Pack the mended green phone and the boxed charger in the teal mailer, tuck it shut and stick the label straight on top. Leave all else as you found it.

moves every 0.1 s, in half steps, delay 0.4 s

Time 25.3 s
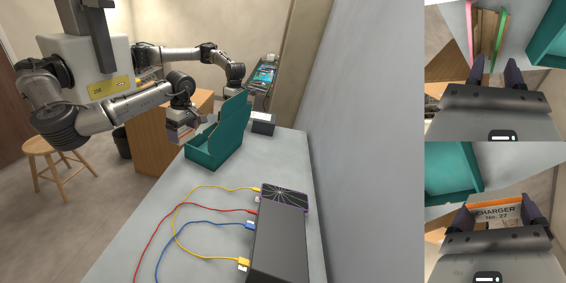C535 R478597397500600500444500417084e408568359 L529606478500600500443500418040e498557553

L500518498500502500483
L500532498
L500540500500500500494
L500542500
L500538500
L500528500
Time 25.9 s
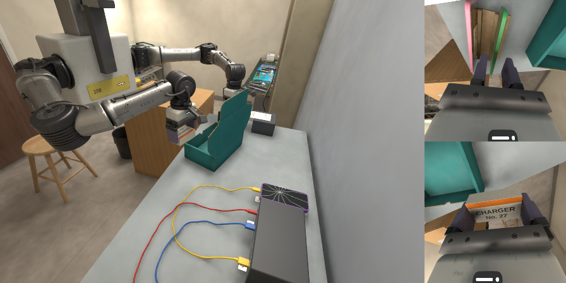C535 R478597397500600500444500417084e408568359 L529610477500600500443500418023e498559553

L500518500
hold
hold
L500500500500500500488
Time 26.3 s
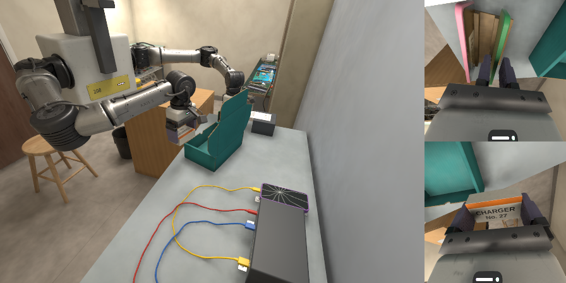C535 R478597397500600500444500417084e408568359 L529618477500600500443500418020e498563552

hold
hold
hold
hold
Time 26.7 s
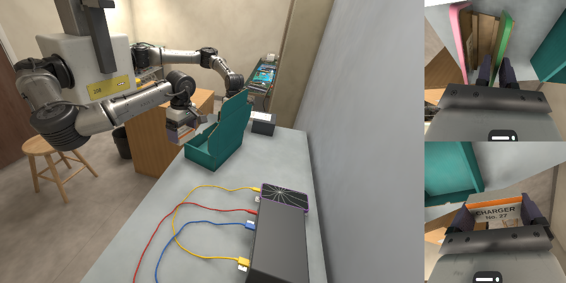C535 R478597397500600500444500417084e408568359 L529619477500600500443500418020e498563552

hold
L500500500500502498497
hold
L502500500500500500500
hold
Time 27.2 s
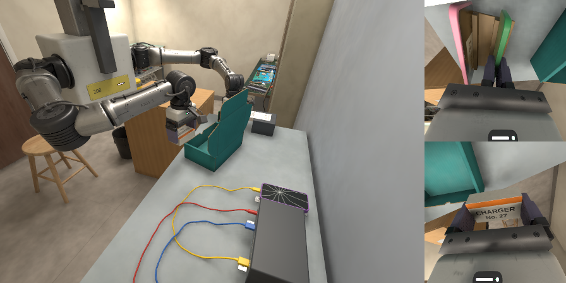C535 R478597397500600500444500417084e408568359 L529619477500600500443500418008e498563552

hold
L500488500
L500472500
Re500500500 L500448496500504496500e500472500
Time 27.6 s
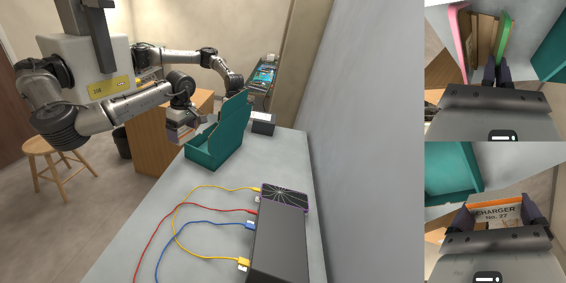C535 R478597397500600500444500417084e408568359 L529619477500600500443500418007e498563552

L498432488500512494500e500466498
L491428472502528488500e502466486
L485436454503542482500e505468472
L478448435505554476500e507470458
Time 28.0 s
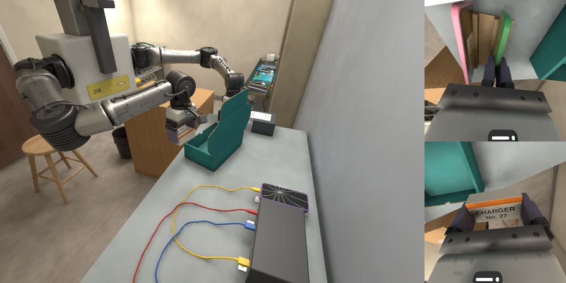C535 R478597397500600500444500417084e408568359 L529614477501600500442501419007e498560553

L474458427505562472500e507476452
L472466419505566470500e505474450
L470472417505566470500
L470482415507566470500
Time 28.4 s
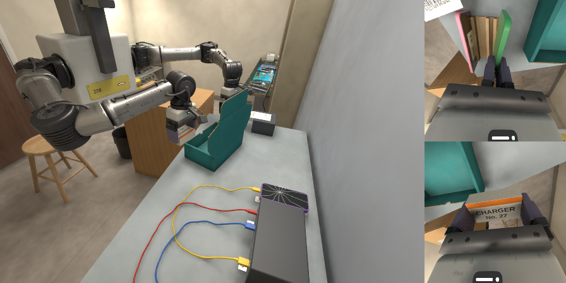C535 R478597397500600500444500417084e408568359 L527601470511599500425508434007e499554547

L473492413505566472500
L477504411505566472500
L479512409505566470500
L481518411505562472500e500504446
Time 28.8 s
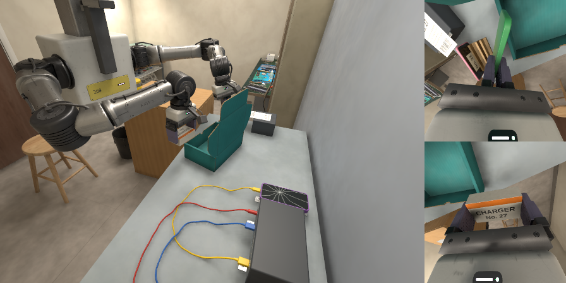C535 R478597397500600500444500417084e408568359 L520595453531595494407529476007e500549536

L482518417505558474500e497502450
L488512438503544480500e497502462
L493508460502528488500e499506478
L497504482500512494500e498500488
